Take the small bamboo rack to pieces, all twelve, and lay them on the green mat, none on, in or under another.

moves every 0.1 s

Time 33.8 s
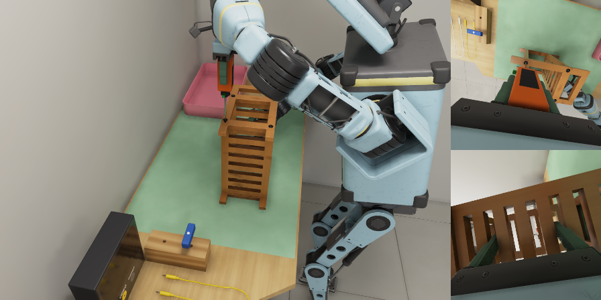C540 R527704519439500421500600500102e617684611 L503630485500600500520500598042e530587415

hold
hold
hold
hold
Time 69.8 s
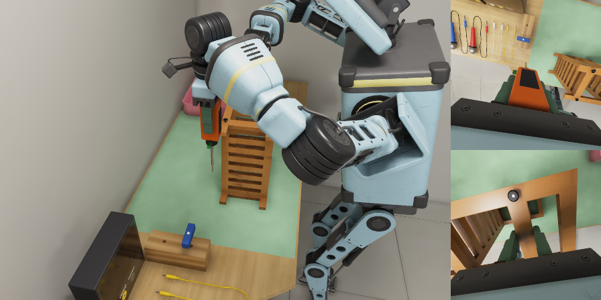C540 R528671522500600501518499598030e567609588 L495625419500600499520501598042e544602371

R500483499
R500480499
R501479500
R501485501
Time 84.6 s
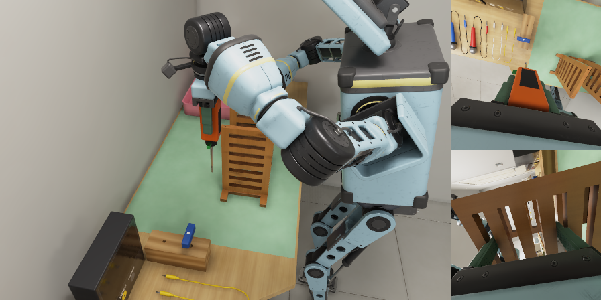C540 R529691520482509402502600508102e599665615 L495625418500600499520501598042e544602370

R514480542512502498500e525456525
R515480548511503498500e530459523
R515480549512503498500e533462519
R515480548513503497500e535466516
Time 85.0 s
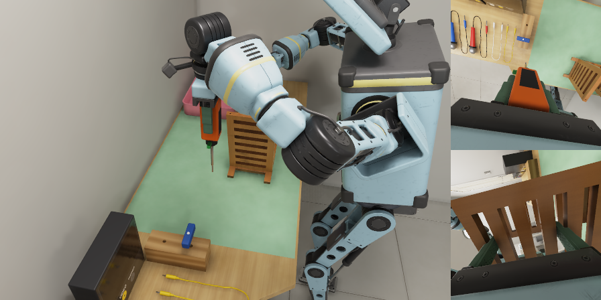C540 R535683540479527406507596526102e611648625 L495625419500600499520501598042e544602371

R514480548514503497500e534469511
R514483549514504497500e533475508
R512485546515504497500e529479505
R510488540516503496500e522484503
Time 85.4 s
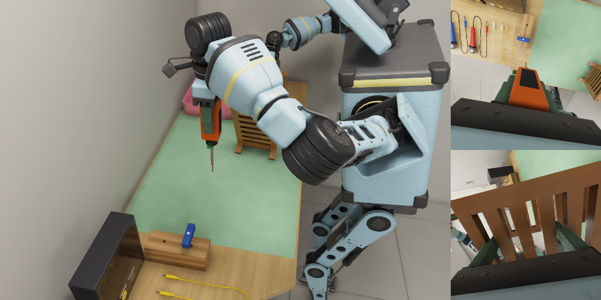C540 R540678558476546415514589544102e625637629 L495625419500600499520501598042e544602371

R505489527516502496500e511486501
R500493512517502496500e498486499
R494496491516501496500e482485497
R490499475517500496500e468481494
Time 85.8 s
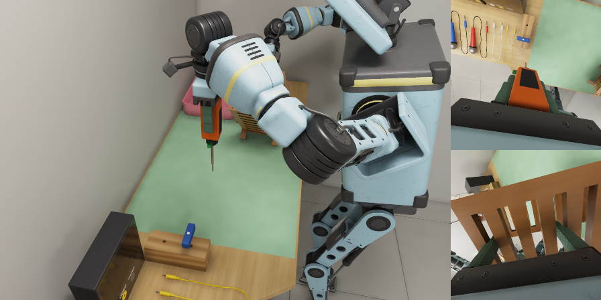C540 R540676562479570432523571567102e625630629 L495625419500600499520501598042e544601370

R488503463517499496500e457478490
R487506458517499495500e448476484
R487510457517498495500e442475477
R487513458517498495500e440474469
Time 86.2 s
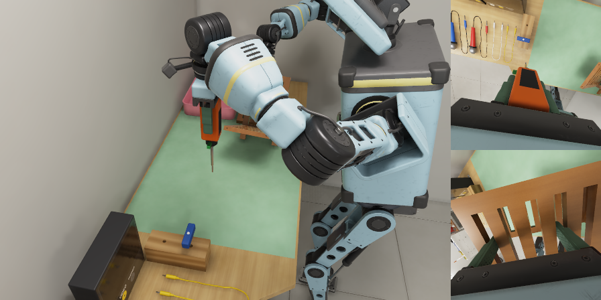C540 R534679544485587452528550582102e604620622 L495625419500600499520501598042e544602371

R488516459517498495500e440476461
R488520460517498495500e442480455
R489524462517498495500e444486449
R490526463517498494500e448492444
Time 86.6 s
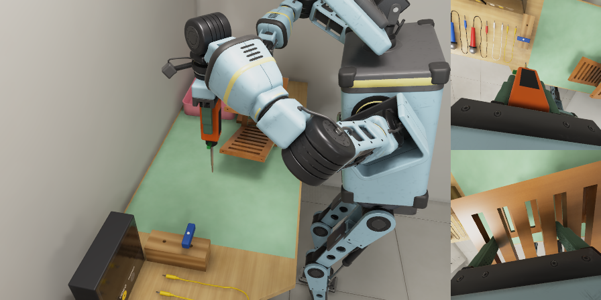C540 R528687527492597477530525592102e579610603 L495625419500600499520501598042e544602371

R491530465516498494500e453499440
R490530466515499495500e460504440
R490526469513500496500e467509443
R492524473512500497500e475513450
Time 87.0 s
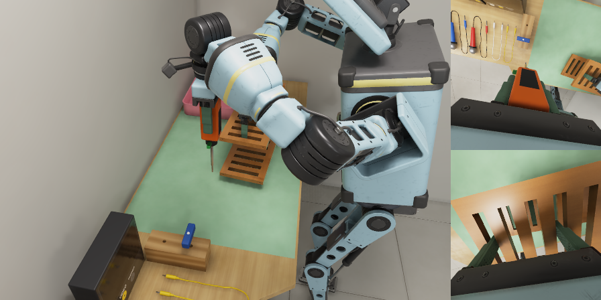C540 R525701513501600502530498595102e560612576 L495625419500600499520501598042e544602371

R493520479509500497500e482514457
R494517483507500498500e488513465
R496514487506499499500e492512473
R498511490504499499500e494510480
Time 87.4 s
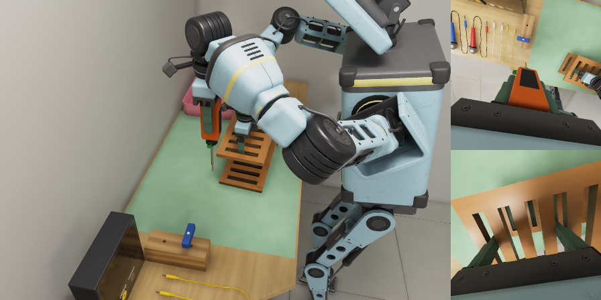C540 R523709507505599515530484594102e554618559 L495625419500600499520501598042e544601371

R498505494e497505490
R499501497e499501498
hold
hold
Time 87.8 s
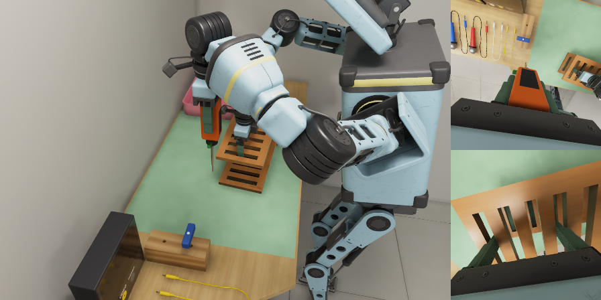C540 R522710506506598517530482594102e554619556 L495625419500600499520501598042e544602371

R500496499500500500500
hold
R500497500
hold
R500496500500500500500
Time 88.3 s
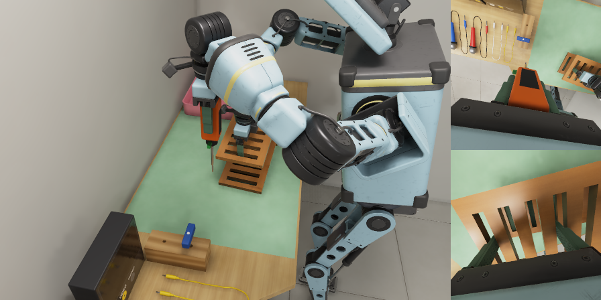C540 R522709506505599516530483594102e554619556 L495625419500600499520501598042e544602371

hold
hold
hold
R500498499501500500510
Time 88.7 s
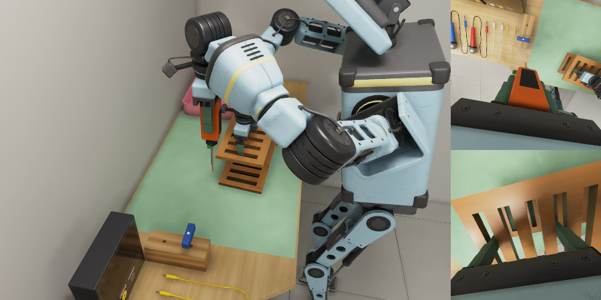C540 R522709506505599515530484594102e554618557 L495625419500600499520501598042e544602371

R500501500
R501503500
R501499500
R500491499499500500500
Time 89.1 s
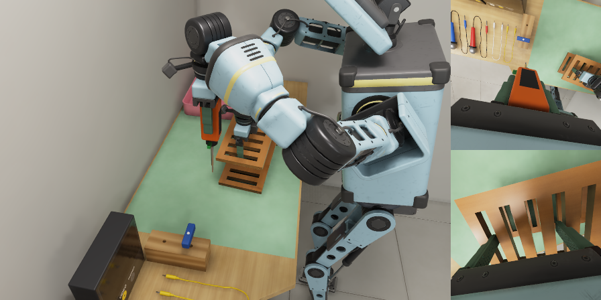C540 R522709506505599516530483594110e554618556 L495625419500600499520501598042e544602370

R499477496
R499461494498500501500
R500453498494499502500
R503454508490500503460
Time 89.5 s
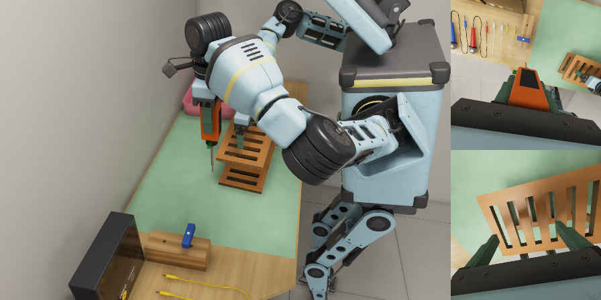C540 R522697504504599513530486594110e556610560 L495625419500600499520501598042e544602371

R507461522487500504460
R512469535486500504460
R514475542486500504462
R514476543486500505500
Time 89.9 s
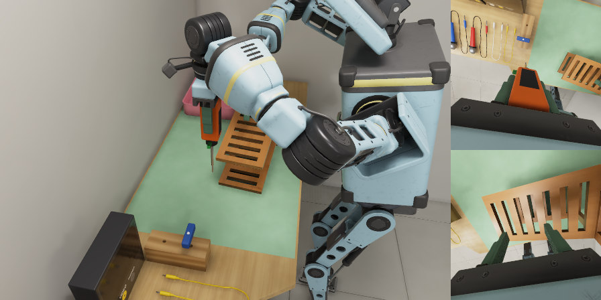C540 R525681515498600494530506595069e568604585 L495625419500600499520501598042e544602371

R515476543486500505500e545501560
R515476543486500504500
R515476544486500504500
R514477544485500504500
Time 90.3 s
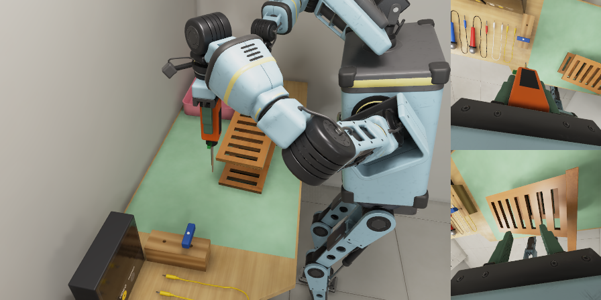C540 R532669536490595470528531591053e589607610 L495625419500600499520501598042e544602370

R514482544483500505500
R514487544481500506500
R514497543478500507500
R513509541475500508500e558538521
